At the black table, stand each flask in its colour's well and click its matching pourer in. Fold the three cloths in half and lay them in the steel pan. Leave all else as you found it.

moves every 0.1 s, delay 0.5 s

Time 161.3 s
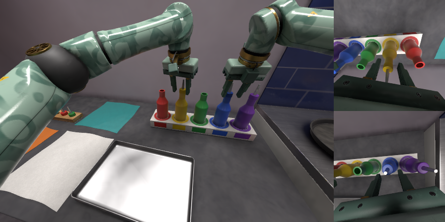C534 R566552345502596526600500494046e601513271 L519551352514597522413501550046e451518307

R462512481499491499500 L452512493499496501500
R460512485500490500500 L451513496499496501500
R459513489500490500500 L450515499499496500500
R459515494500490500500 L451515502500497500500
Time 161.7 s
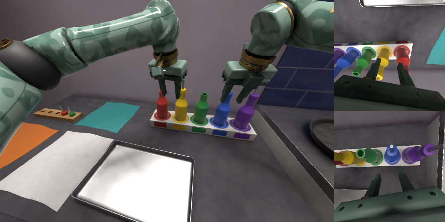C534 R560552335501596527600500498046e606512267 L509552345514596523412501548046e437516306

R458515499500489500500 L451515505500497501500
R457515501499489501500 L451515506499497501500
R457515502499489501500 L452515506499496501500
R459515502500489500500 L454514505
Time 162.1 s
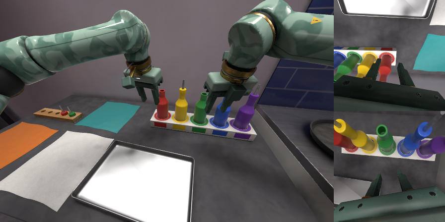C534 R543557326497596526599499513043e603513269 L487557342512596524409501542046e418519303

R464513502501491500500 L460513505500497500500
R471511501501493501500 L467510504500497500500
R480507501500495501500 L477507502
R488504501500496500500 L485504501
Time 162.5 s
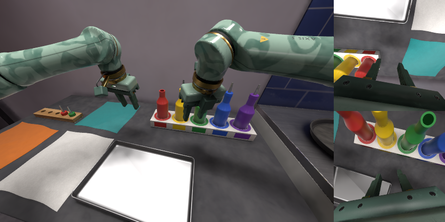C534 R524564326493597524596499529043e593516277 L466564345511597524407501538046e401526296

R494502500 L493501501
L498500500
hold
hold
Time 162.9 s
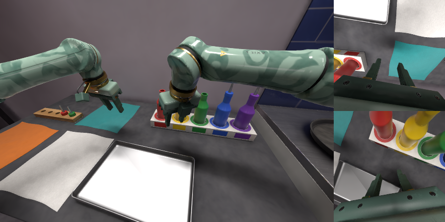C534 R510570327490597524591499541043e581519282 L451569347510597524406501534046e391532290

hold
hold
hold
hold
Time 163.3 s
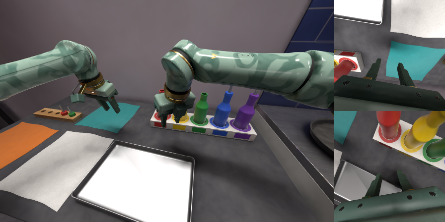C534 R508571327490597523590499543043e578520283 L448570347509597524406501534046e389533288

hold
B500501500
B500505500
B500512500
L499500500 B500519500
R498500499500500500500 B500525500
B500531499
B500536499
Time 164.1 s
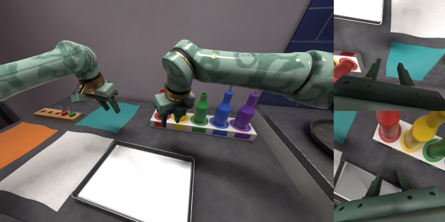C534 R508571327490597523590499543043e578520283 L448570347509597524406500534046e389533288

B500542499
B500547500
R499499500 B500551500
B500554500
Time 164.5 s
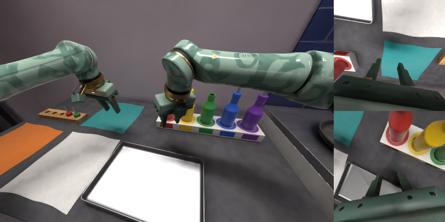C534 R508571327489597523590499543043e580520283 L448570347509597524406500534046e390533288

B500557499
B500560499
B500562499
B500563499
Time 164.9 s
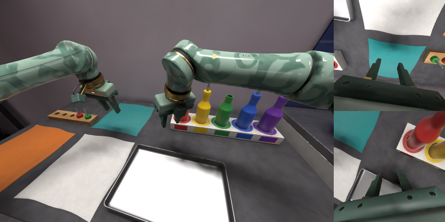C534 R508571327489597523590500543043e581520282 L448570347509597524406500534046e392533288

B500563500
B500562500
B500561499
B500559499
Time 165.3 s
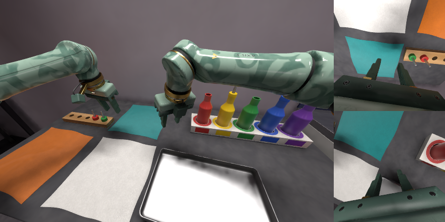C534 R508571327489597523590499543043e582520282 L448570347509597524406500534046e392533287

B500556499
B500553500
B500550500
B500546499
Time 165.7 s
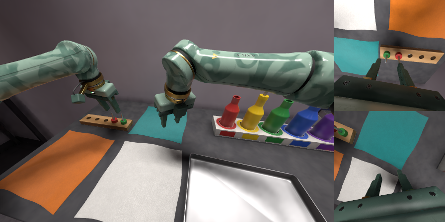C534 R508571327490597523590499543043e582520282 L448570347509597524406501534046e392533287

B500540499
B500535500
B500529500
B500523500
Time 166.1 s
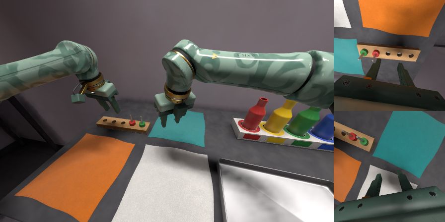C534 R508571327490597523590499543043e581520282 L448570347509597524406501534046e392533288

B500517500
B500510500
hold
hold
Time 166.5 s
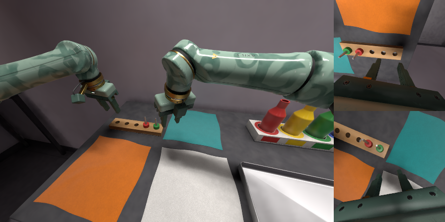C534 R508571327490597523590499543043e580520283 L448570347509597524406501534046e391533288

hold
hold
hold
R499500502500499500500
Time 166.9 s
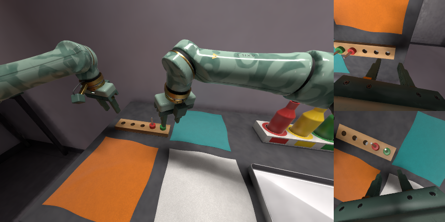C534 R508571327490597523590499543043e579520283 L448570347509597524406501534046e389533288

R497501506500498500500
R495503512500497500500
R492505517500496500500
R490506523500494500500
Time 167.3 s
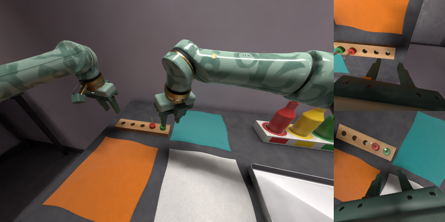C534 R508571327490597523590499543043e579520283 L448570347509597524406501534046e389533288

R489507526500493500500
R490507524501494501500
R491505520501495501500
R494503514501496500500
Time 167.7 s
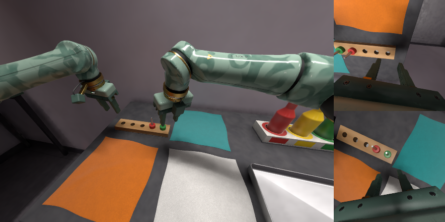C534 R506572331489597523589499546043e576521284 L448570347509597524406500534046e389533288

R496502508501497500500
R498501504
hold
hold
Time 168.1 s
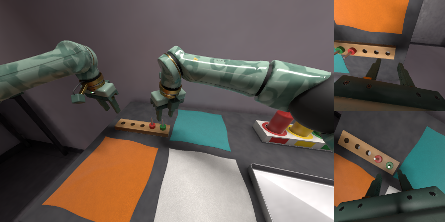C534 R502575341487597522584500554043e568525286 L448570347509597524406500534046e389533288

hold
R500501499
R500504499
R499508500
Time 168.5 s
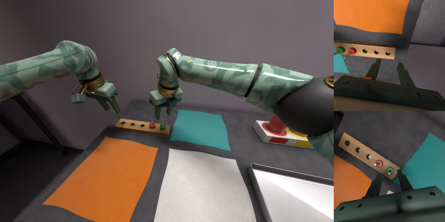C534 R500576345486597521582500557043e563526286 L448570347509597524406500534046e389533288

R499512500
R499516500
R499518500
R499519500
R499518500
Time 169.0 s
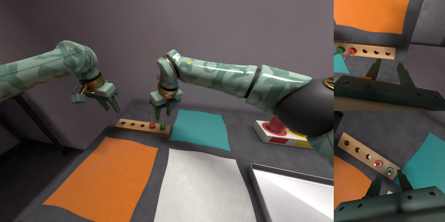C534 R500577345486597522583499557043e564527287 L448570347509597524406500534046e389533288

R500515500
R500512500500501500497
R500509500
R500508499
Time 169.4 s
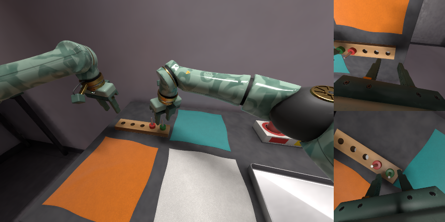C534 R500584345486597522583500556043e564531287 L448570347509597524406500534046e389533288

R500505499
hold
R500500500
hold
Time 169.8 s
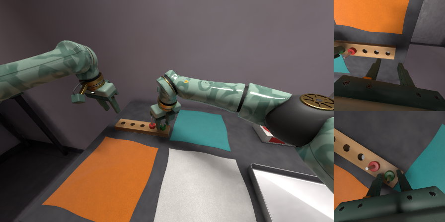C534 R500591345486597522583500556040e564534288 L448570347509597524406500534046e389533288

hold
R500500499500500500460
hold
hold
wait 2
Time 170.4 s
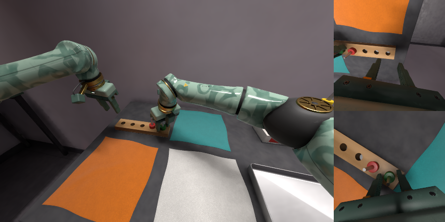C534 R500593345486597522583500556040e564536288 L448570347509597524406500534046e389533288

hold
R500498499
R500496499
R500493500
R500490500
R500487499
R501484499
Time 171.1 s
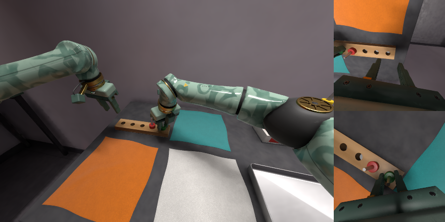C534 R500593345486597522583500556027e564536288 L448570347509597524406500534046e389533288

R503479498
R506475498
R512472497500501500500
R517469496500503500500 L501499499
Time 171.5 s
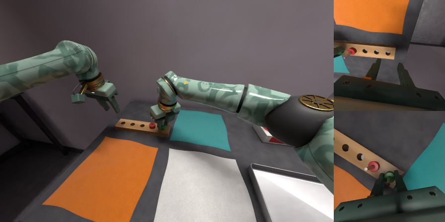C534 R500590345486597522583500556027e564535288 L448570347509597524406500534046e389533288

R523467494500505500500 L506499499
R529467493500508500500 L511500499
R536469492500511500500 L517500500
R539472491500513500500 L523501500500501500500
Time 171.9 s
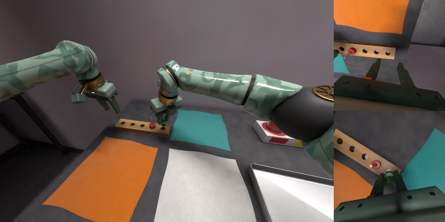C534 R501582345486597522583500556027e565530287 L448570347509597524406501534046e389533288

R541474491499515500500 L530501500
R542474491499515500500 L535501499501501500500
R541474491500515499500 L537501500501501500500
R540475490500515499500 L537501500
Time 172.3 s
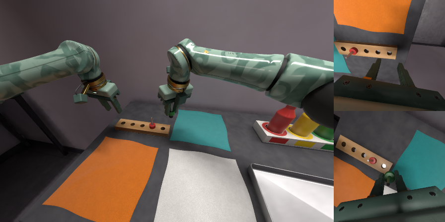C534 R510568343487596523587499549027e573521284 L450570347509597524406501534046e390533289

R535478491499513500500 L535501499500501500500
R528482493499510500500 L534502499
R519487496500507499500 L531504499
R512492497500505499500 L527505499
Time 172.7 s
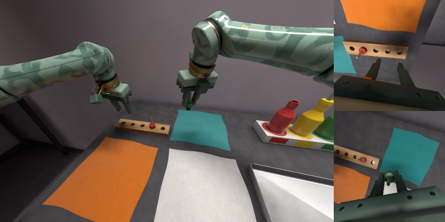C534 R525558340491596525594500533027e586514278 L460571347509597524406500535046e397531295

R506496498 L522504498
L517503498
L511503498
L507502499
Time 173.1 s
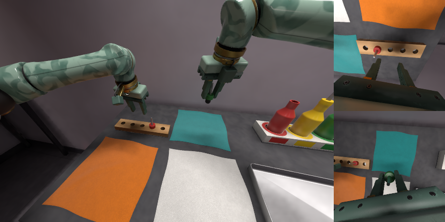C534 R542548336496596526599500513027e594509272 L477572347509597524407500536046e408529302

hold
hold
hold
hold
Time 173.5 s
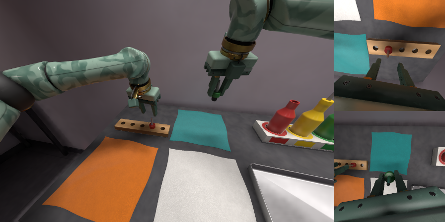C534 R545546336498597526600500508027e595507270 L487574347509597524407500536046e416529305

hold
L499499499
hold
hold
hold
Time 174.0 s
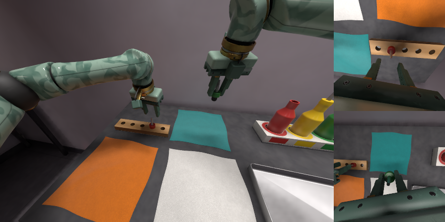C534 R545546336498597526600499508027e595507270 L489574347510597524407500536046e417529306

L500502499
L499504499
L499507500
L499510500
L499514499500501500500
L499517499
L499516499
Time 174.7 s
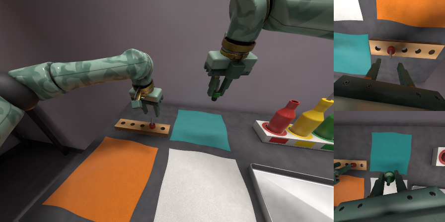C534 R545546336498597526600499508027e595507270 L489575347510597524407500536046e417529306

L499512499
L499508499
L499505499
hold
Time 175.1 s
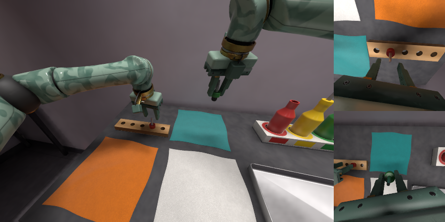C534 R545546336498597526600500508027e595507270 L489579347510597524407500537046e416532306

hold
hold
L500501500
L500502500501500500497
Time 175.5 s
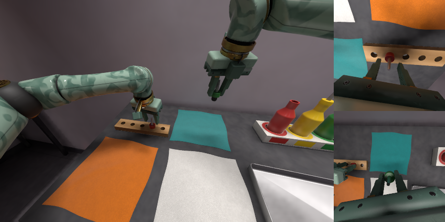C534 R545546336498597526600500508027e595507270 L488585347510597524407500537046e416535306

L501504499
L501506499500500499500
L500508499
L500509499
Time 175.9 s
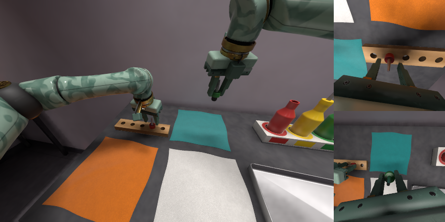C534 R545546336498597526600499508027e595507270 L488586347510597524407500537046e415536306

L500508499
L500507499500500500497
L500505499500499500497
L500503499
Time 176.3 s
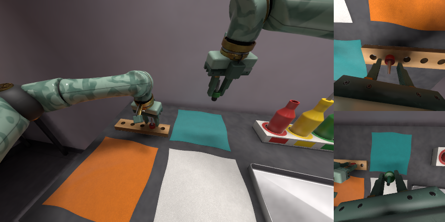C534 R545546336498597526600500508027e595507270 L488588347510596524407501537043e415537306

L500502499500500500500
hold
hold
L500502499500500500460
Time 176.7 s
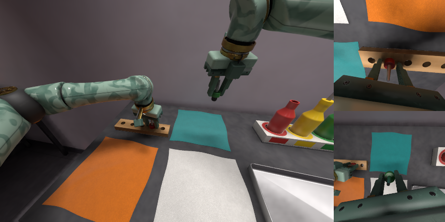C534 R545546336498597526600500508027e595507270 L488592347511596524407501537040e415539307

hold
hold
hold
hold
hold
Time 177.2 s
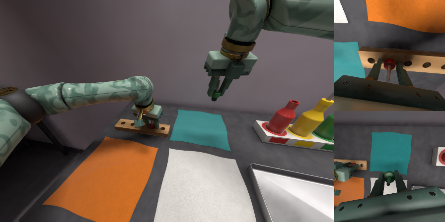C534 R545546336498596526600499508027e595507271 L488592347510596525407501536028e415539307

L500500499
L500498499
L500495499
L500491499
L500487499
L500484500
L500480500
L500475499
L501470499
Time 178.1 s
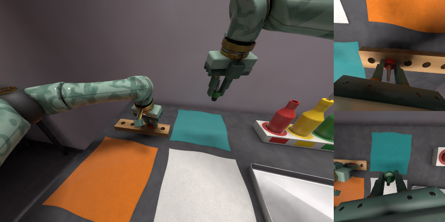C534 R545546336498597526600500508027e595507270 L488591346510596524407501536027e415539306

L501464499
L501459499
L501456499
L502455499
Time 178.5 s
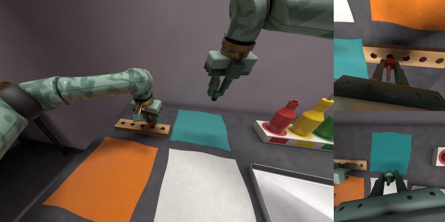C534 R545546336498597526600499508027e595507270 L488585347511596525407501537027e415535306

L503456499
L503461499
L502468499
L501477499
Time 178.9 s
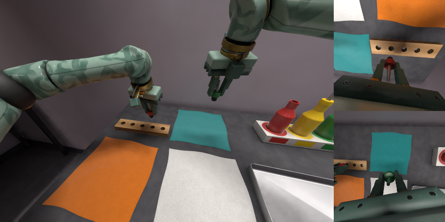C534 R545546336498597526600499508027e595507270 L489570346510596525407501537027e417527305

L501486499
L500493499
hold
hold
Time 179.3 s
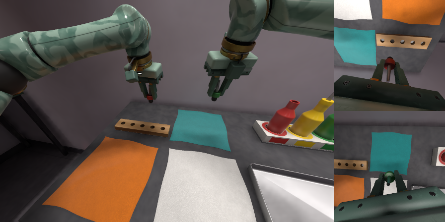C534 R545546336498597526600499508027e595507270 L490552346510596524407501537027e420517303

hold
B500498500
B500493500
B500485500
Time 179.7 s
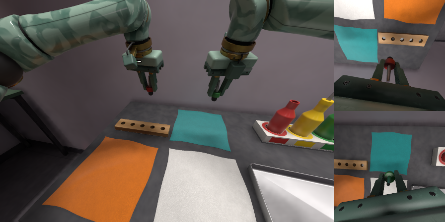C534 R545546336498597526600499508027e595507270 L490545346510596525407500537027e422513302

L502499499 B500476500
B500468500
B500461500
B500454500
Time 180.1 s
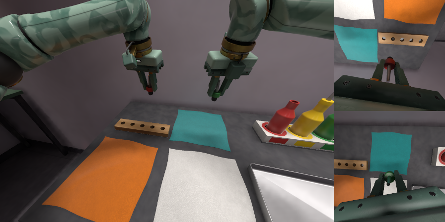C534 R545546336498597526600499508027e595507270 L490545346510596525407501537027e422513302

B500447500
B500442500
B500438500
B500434500
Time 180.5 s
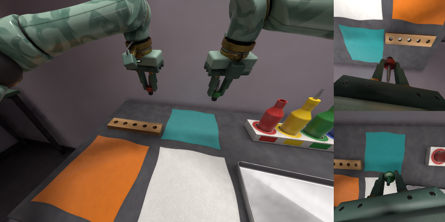C534 R545546336498597526600499508027e593507271 L490545346510596525407501537027e420513302

B500432500
B500431500
B499431500
B499431500
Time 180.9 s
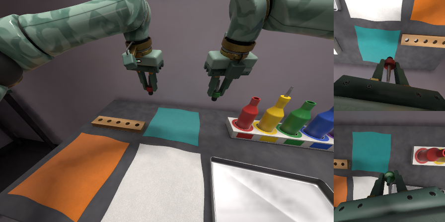C534 R545546336498597526600499508027e592507271 L490545346510596525407501537027e419513302

B500433500
B500436500
B500440500
B500445500
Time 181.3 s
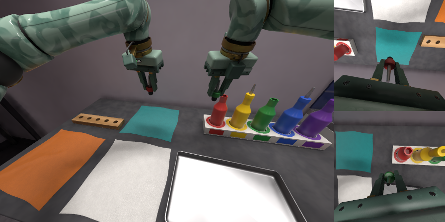C534 R545546336498597526600500508027e595507270 L490545346510596525407501537027e422513302

B500450500
B500457500
B500464500
B500472500
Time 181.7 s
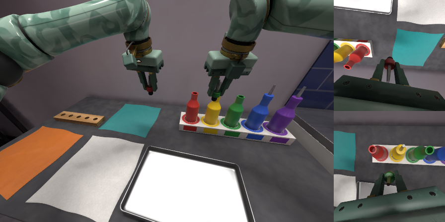C534 R545546336498597526600500508027e592507271 L490545346510596525407500537027e419513302

B500480500
B500488500
hold
hold
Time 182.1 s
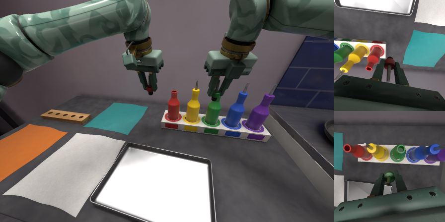C534 R545546336498596526600500508027e593507271 L490545346510596525407500537027e420513302

hold
hold
hold
R500499501 L501499501
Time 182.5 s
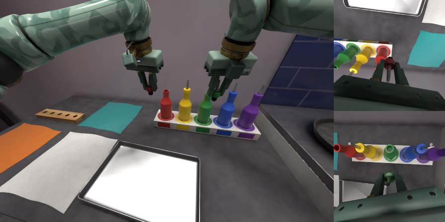C534 R545546336498596526600500508027e595507270 L490545346510596525407500537027e422513302

R500499503 L501499504
R501500506 L502499508
R502500510 L504499511500501500500
R502500514 L506498515
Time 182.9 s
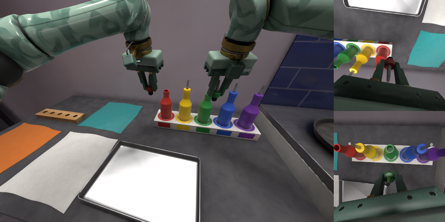C534 R545546336498597526600499508027e595507270 L490545346510596525407501537027e422513302

R502500516 L507498518500501500500
R502500517500501500500 L507498519501502500500
R503499517 L507498519
R502499514 L506498517501501500500
